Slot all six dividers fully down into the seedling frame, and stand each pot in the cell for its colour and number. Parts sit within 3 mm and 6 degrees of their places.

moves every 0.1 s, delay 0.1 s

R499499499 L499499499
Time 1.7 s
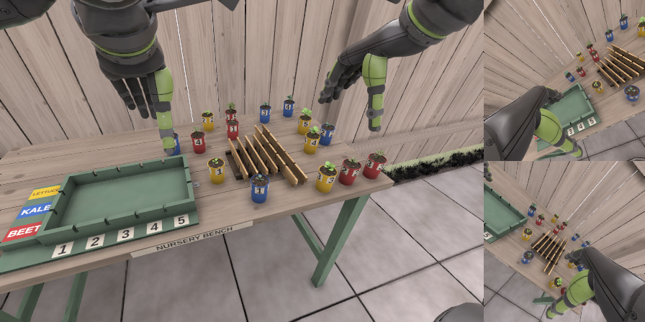C538 R545538338501600499464501593096t515488623i521606624m504606625r487607622l472604602e612532293 L468539325499600500537500407096t515512623i521394624m504394625r487393622l472396602e410506266 E479538

hold
Ri501500500r500489501l500498501
Ri502500500m501500500r500458494l502476507
Ri502500500m502500500r502437467l506446496
Rm502500500r503451448l507440468
Rl505463455
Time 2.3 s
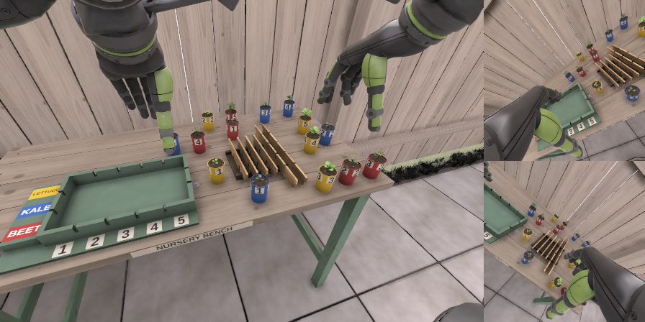C538 R545538338501600499464501593096t515488623i523605624m505606625r488560612l474575609e612532293 L468539325499600500537500407096t515512623i521394624m504394625r487393622l472396602e411506266 E479538

Rl501490466
hold
Rr500500498l500502495
Rr500501496l501501497 B502504504
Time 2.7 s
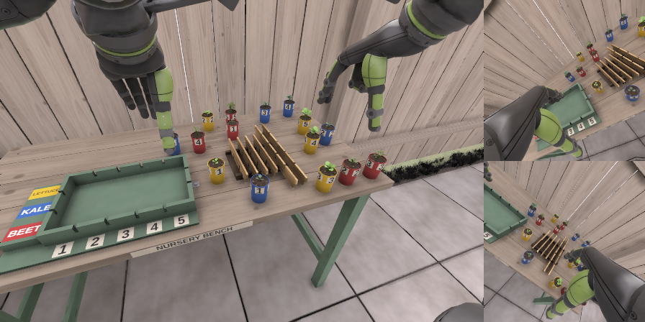C538 R545538338501600499464501593096t515488623i523606624m506606625r490539570l478538563e612532293 L468539325499600500537500407096t515512623i521394624m504394625r487393622l472396602e411506266 E479538

Rr500501496 B505513516
Rr500500498l500500499 B510525532
Rr500500499 B515538547
B518548558
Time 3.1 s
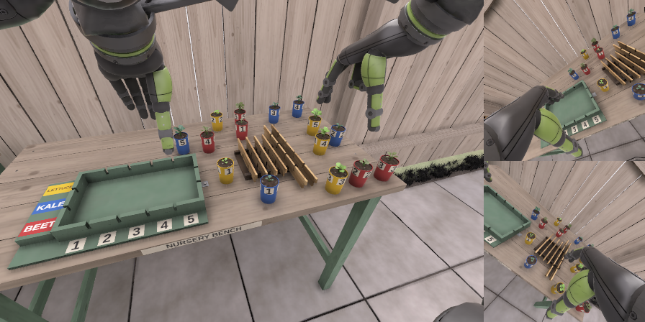C538 R544538338500600499464501593096t515488623i523606624m506606625r490540567l479539560e609531294 L467539325498600500537500407096t515512623i521394624m504394625r487393622l472396602e407506266 E479538

B520555566
R499499499 B521557570
B521557570
B519553566
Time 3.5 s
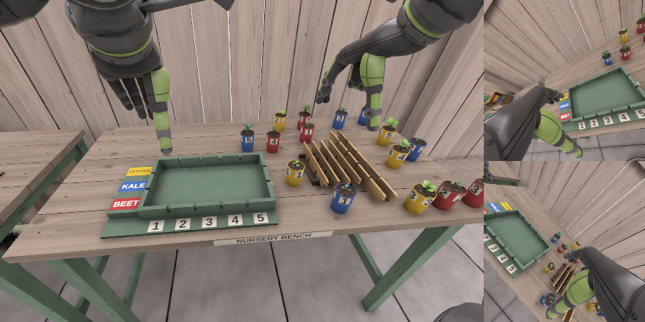C538 R544538338501600499464501593096t515488623i523606624m506606625r490540566l479539560e612531293 L467539325500600500537500407096t515512623i521394624m504394625r487393622l472396602e410506265 E479538

B517547558
B514537546
B510526532
B505513517
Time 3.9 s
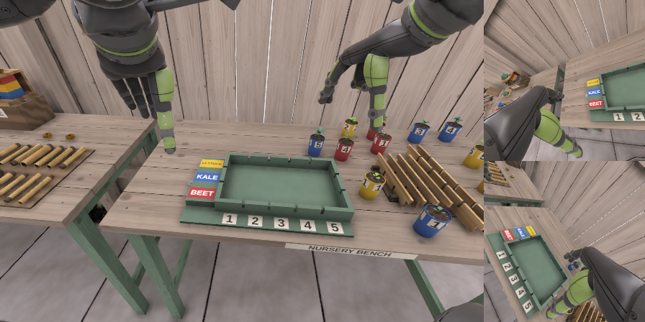C538 R546538337501600499464501593096t515488623i523606624m506606625r490540566l479539560e611532294 L468539325500600500537500407096t515512623i521394624m504394625r487393622l472396602e410506265 E479538

hold
hold
hold
hold
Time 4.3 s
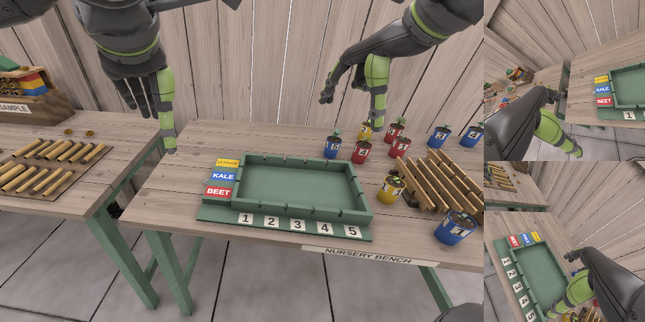C538 R546538338501600499464501593096t515488623i523606624m506606625r490540566l479539560e612532293 L468539325499600500536500407096t515512623i521394624m504394625r487393622l472396602e411506266 E479538

hold
hold
hold
hold
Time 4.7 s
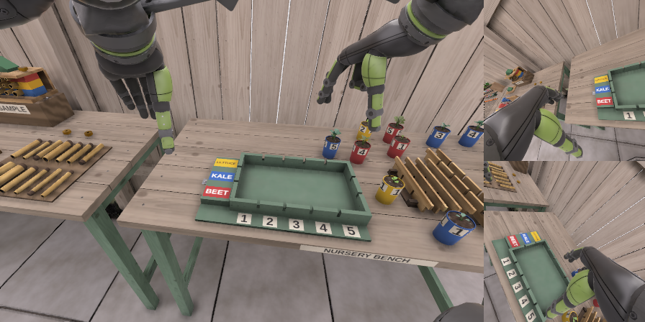C538 R545538338501600499464501593096t515488623i523606624m506606625r490540566l479539560e612532293 L468539325499600500537500407096t515512623i521394624m504394625r487393622l472396602e411506266 E479538

hold
hold
E490500
E464500
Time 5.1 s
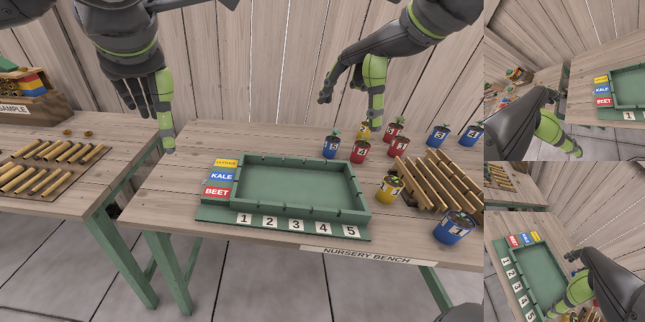C538 R545538338500600499464501593096t515488623i523606624m506606625r490540566l479539560e612532293 L468539325499600500537500407096t515512623i521394624m504394625r487393622l472396602e410506266 E479538

E431500
E402500
E388500
E393500
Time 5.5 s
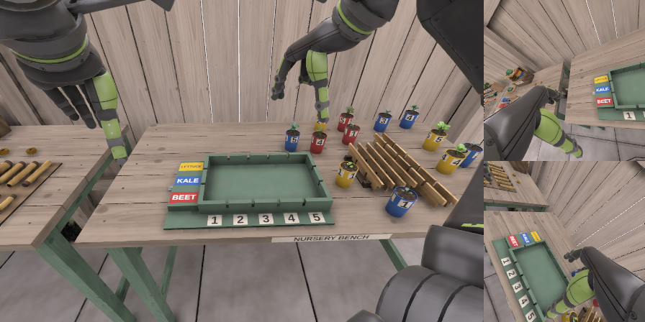C538 R518538346501600499443501582096t515488623i523606624m506606625r490540566l479539560e594532318 L446539316499600500557500418096t515512623i521394624m504394625r487393622l472396602e404506245 E465538

E417500
hold
hold
hold
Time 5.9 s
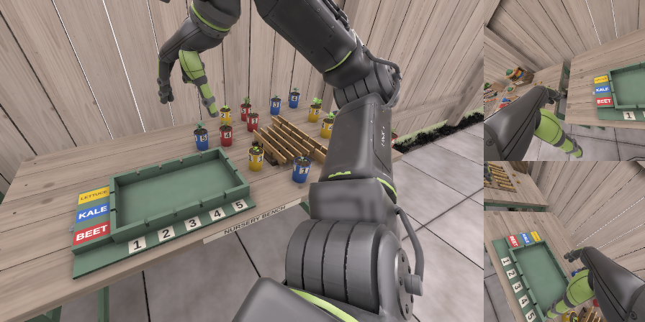C538 R472538344501600500416501554096t515488623i523606624m506606625r490540566l479539560e552532347 L417539289499600499584500446096t515512623i521394624m504394625r487393622l472396602e405506207 E443538

hold
hold
hold
hold
R504504505500501500500t500509501i500488501m500491500
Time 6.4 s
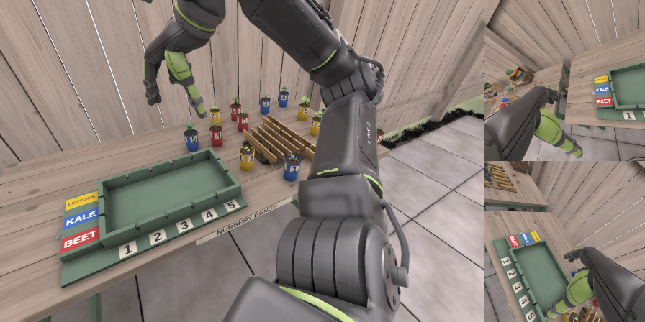C538 R469538344501600500415501552096t515488623i523606624m506606625r490540566l479539560e549532349 L415539287500600499586500448096t515512623i521394624m504394625r487393622l472396602e406506205 E441538

R508509512500503500500t500512501i500485501m500488500
R512514519500508500500t500514501i500487500m500488500
R515517524500512500500t500512500i501489500m500488500
R516519526500516499500t500512500i501488500m500488500
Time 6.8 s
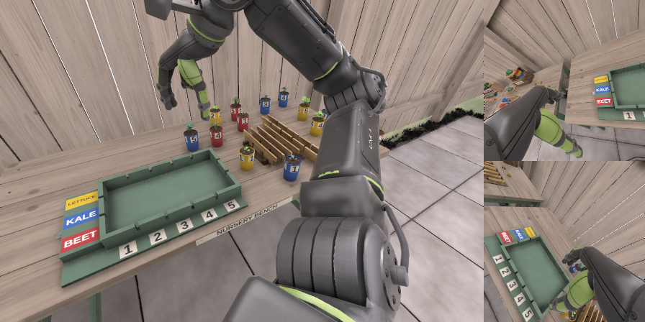C538 R473543350501600499419501559075t515502624i523590625m506593625r490540566l479539560e552536349 L415539287500600499586500448096t515512623i521394624m504394625r487393622l472396602e406506205 E441538

R516520527500518499500t500512500i500488500m500488500
R516520527500519500500t500511500i500488500m500488500
R516520528500519500500t500510500i500488500m500488500
R517520528499519499500t500509500i500488500m500488500
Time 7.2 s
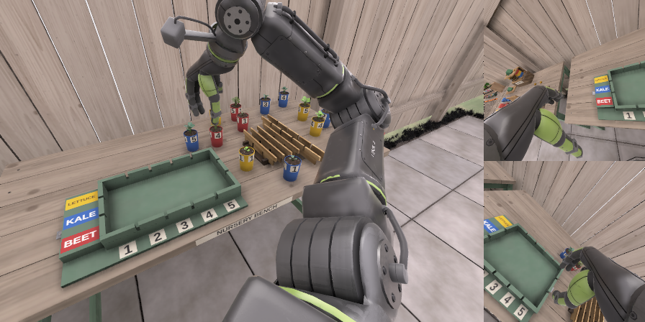C538 R479551361501600498435502576048t515515624i524576625m506579625r490540566l479539560e557545348 L415539287500600499586500448096t515512623i521394624m504394625r487393622l472396602e405506205 E441538

R517520528499519499500t500509500i500494500m500488500
R517520528500519500500t500510500i500494500m500495500
R517519528500519500500t500509500m500494500
R518519528500519500500t500504500
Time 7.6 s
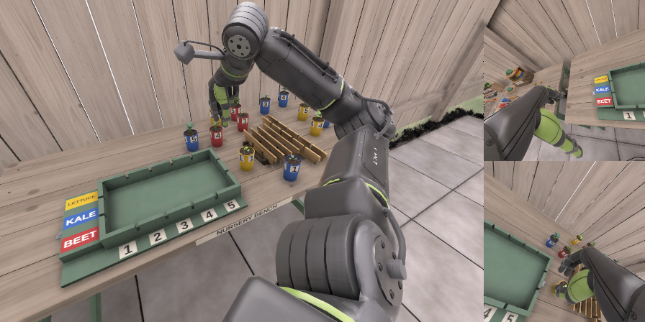C538 R488562375501600497463504593022t515528625i524564626m506565626r490540566l479539560e561551347 L415539287499600499586500448096t515512623i521394624m504394625r487393622l472396602e405506205 E441538

R518519528500519500500t500501499i500498499m500498499
R519518527500519500500t501508498i499496499m500496498r500500498l500500498
R519518527499519500500t500502500i499500500m500499500r499500500l501500500
R520517527499519500500i500501501m500500501r500500501
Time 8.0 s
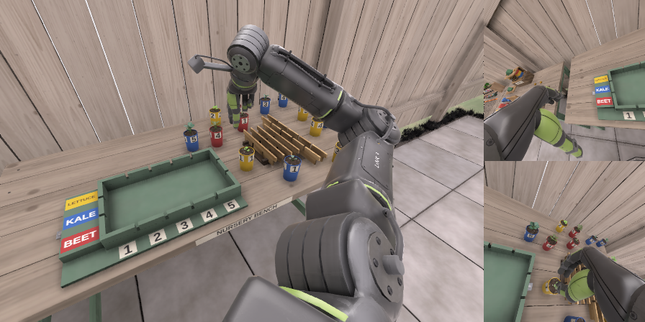C538 R496570388500600495491505600011t516534623i523560625m506561624r490540565l478539559e563554345 L415539287499600499586500448096t515512623i521394624m504394625r487393622l472396602e405506205 E441538

R521516527500519499500r500500501l500500501
R522516527500519500500
R523515527500519500500
R525514527500519500500
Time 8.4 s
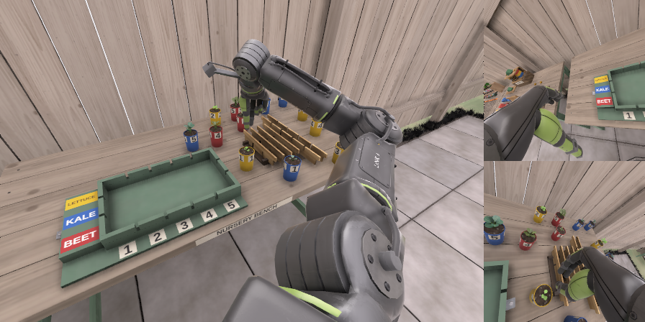C538 R504577398499600494516506598014t515533624i524561626m506561625r490540566l479539560e564555345 L415539287499600499586500448096t515512623i521394624m504394625r487393622l472396602e405506205 E441538

R525512526500519500500
R527510525499519500500
R528508524499519500500
R530506523500519500500
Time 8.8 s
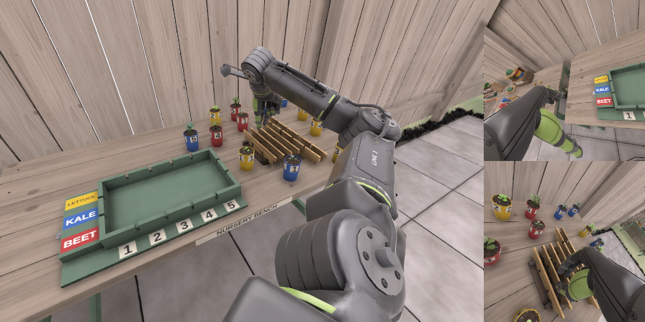C538 R516583410497600494544507590014t515533624i524561626m506561625r490540566l478539560e564555345 L415539287499600499586500448096t515512623i521394624m504394625r487393622l472396602e405506205 E441538

R531504522501519501500
R533502520500519501500
R534500519500518500500
R534499519500518500500
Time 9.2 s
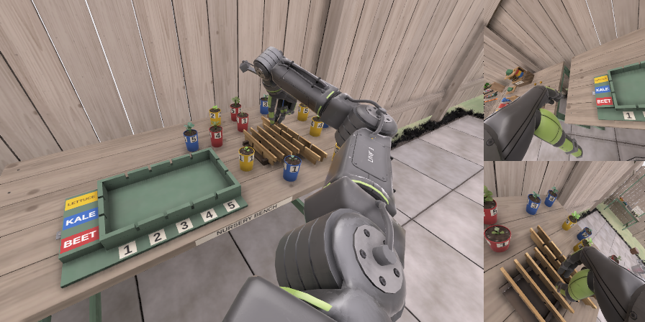C538 R531586421494600494570508571014t515533624i524561626m506561625r490540566l478539560e562553346 L415539287499600499586500448096t515512623i521394624m504394625r487393622l472396602e405506205 E441538

R534500518500518500500
R534505518500516500500
R531511517500513500500e489493504
R520515511501507500500e494495502 Le501498502
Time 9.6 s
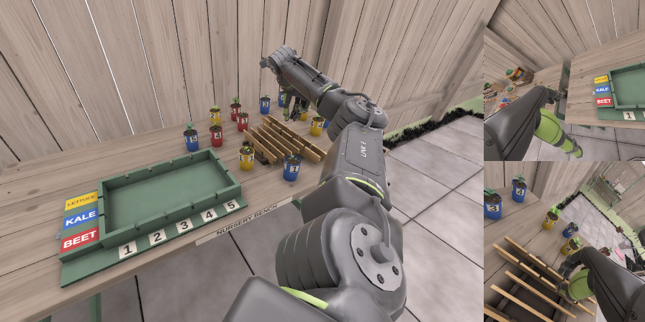C538 R546588430493600495586509551014t515533624i524561626m506561625r490540566l478539560e557551348 L415539287499600499586500448096t515512623i521394624m504394625r487393622l472396602e405506204 E441538

R509515504501502500500
R502508500
hold
R500499498
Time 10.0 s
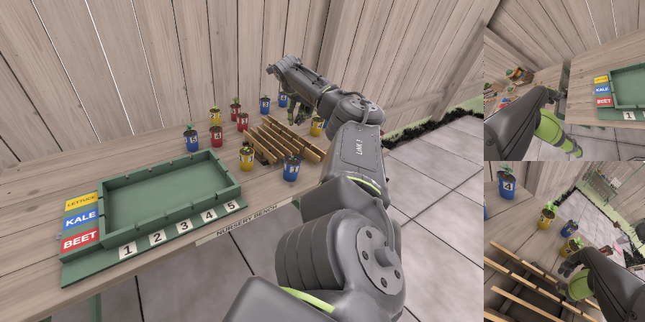C538 R550594432492600496587509548014t515533624i524561626m506561625r490540566l478539560e556550349 L415540286499600499586500448096t515512623i521394624m504394625r487393622l472396602e405506204 E441538

R500499498
hold
hold
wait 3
R500505498
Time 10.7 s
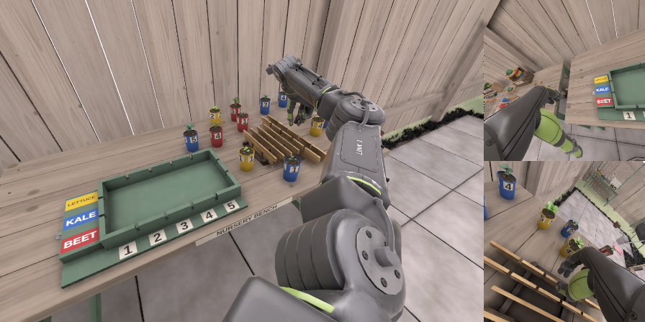C538 R550594432492600496587509548014t515533624i524561626m506561625r490540566l478539560e556550349 L415540286499600499586500448096t515512623i521394624m504394625r487393622l472396602e405506204 E441538

R501511497
R501515497
R501514498
R501512498
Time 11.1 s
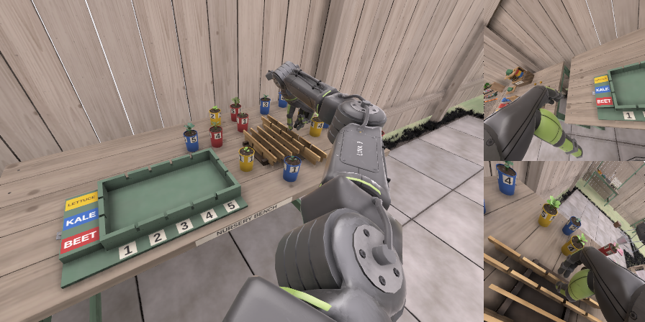C538 R550599431492600496587509548014t515533624i524561626m506561625r490540566l478539560e557551348 L415540287499600499586500448096t515512623i521394624m504394625r487393622l472396602e405506204 E441538

R500509498
R500506499
R500504499
R501503499
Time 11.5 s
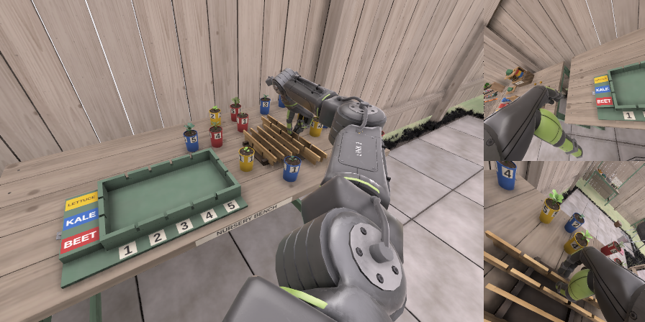C538 R550603431492600496587509548014t515533624i524561626m506561625r490540566l478539560e558552348 L415540286499600499586500448096t515512623i521394624m504394625r487393622l472396602e405506204 E441538

R501503499
hold
hold
R500498498
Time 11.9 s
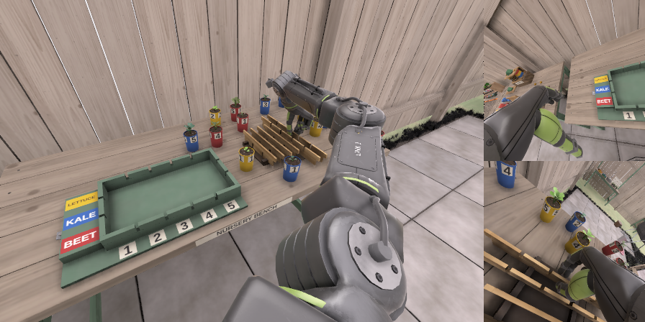C538 R551605431492600496587508548014t515533624i524561626m506561625r490540566l478539560e558552348 L415540286499600499586500448096t515512623i521394624m504394625r487393622l472396602e405506204 E441538

hold
Rt501509500i498496500m498496501
Rt501510499i497494499m498494499
Rt501509499i498493498m499493498
Rt500505498i499491497m500493497
Rt501508497i499491497m500492497
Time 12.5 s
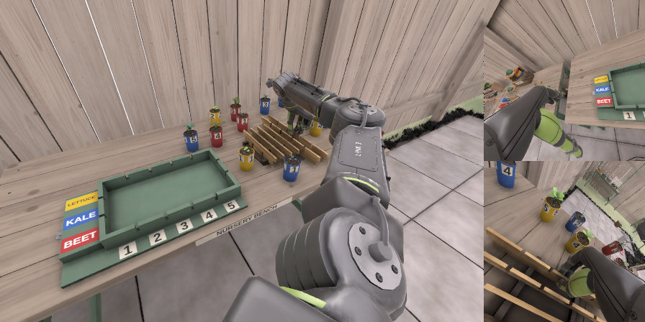C538 R551605431492600496587509548003t516539624i521557625m504557625r490540566l478539560e558552348 L415540286499600499586500448096t515512623i521394624m504394625r487393622l472396602e405506204 E441538

Rt501512495i499491496m500492496
Rt501517494i499491497m500492496
Rt501518493i500491496m500492495
hold
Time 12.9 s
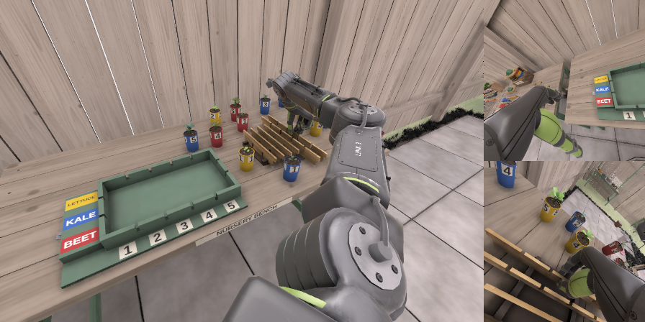C538 R551605431492600496587509548001t515538624i521554624m504554624r490540566l478539560e558552348 L415540286499600499586500448096t515512623i521394624m504394625r487393622l472396602e405506204 E441538

Rt501518493m502492495
hold
hold
hold
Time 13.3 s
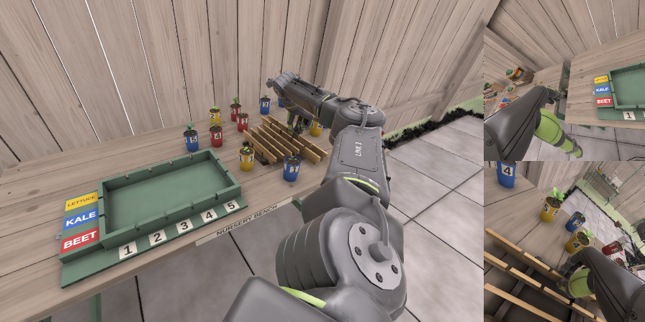C538 R551605431492600496587509548001t516539624i522554624m505554624r490540566l478539560e558552348 L415540286499600499586500448096t515512623i521394624m504394625r487393622l472396602e405506204 E441538

hold
R500497498
R500497497
hold
hold
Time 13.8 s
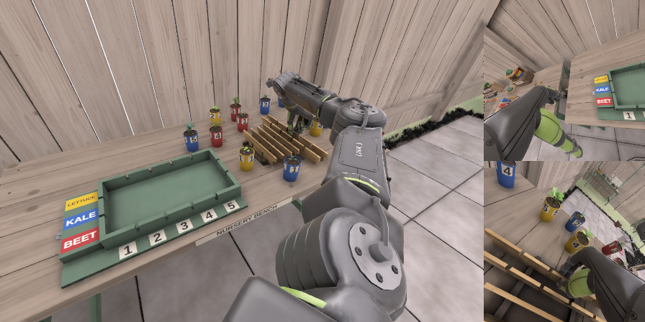C538 R551604431492600496587509548001t516539624i522554624m505554624r490540566l478539560e558553348 L415540286499600499586500448096t515512623i521394624m504394625r487393622l472396602e405506204 E441538

hold
R501492499
R501485499
R501479499
R500475499500499500500
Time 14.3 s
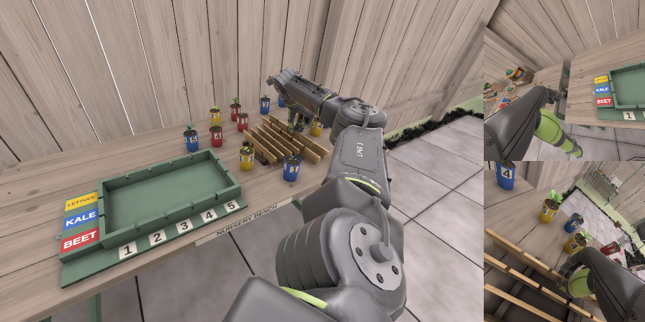C538 R551603431492600496587509548001t516539624i522554624m505554624r490540566l478539560e558552348 L415540286499600499586500448096t515512623i521394624m504394625r487393622l472396602e405506204 E441538

R500466498
R499457498500498500500
R494452497500493499500
R486453495501488499500
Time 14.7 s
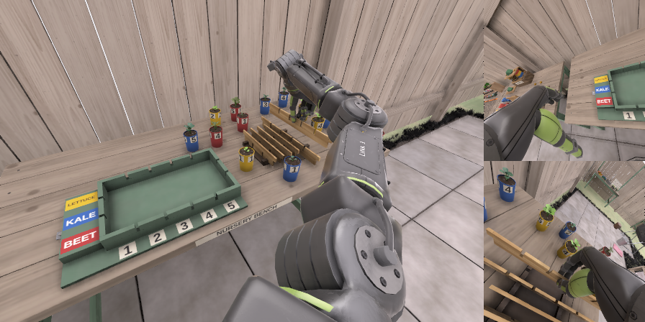C538 R551588431492600496586509549001t516539624i522554624m505554624r490540566l478539560e557550348 L415540286499600499586500448096t515512623i521394624m504394625r487393622l472396602e405506204 E441538

R470465491501484498500
R457479488501483498500
R450490487501483499500
R448497487501483499500
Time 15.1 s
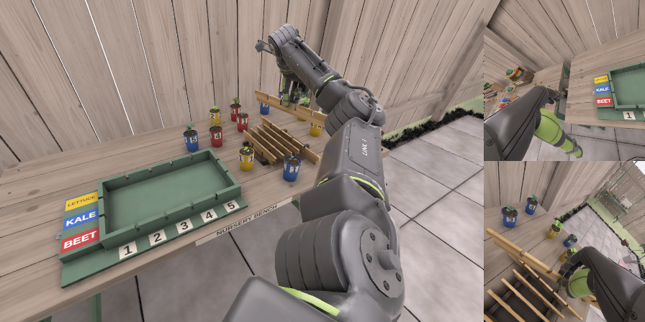C538 R539573428495600495574506567001t516539624i522554624m505554624r490540566l478539560e555548349 L415540286499600499586500448096t515512623i521394624m504394625r487393622l472396602e405506204 E441538

R448499486501483499500e495494501 Le502500502
R449498485501483500500e493491502
R450497483502483500500
R451499480502482500500
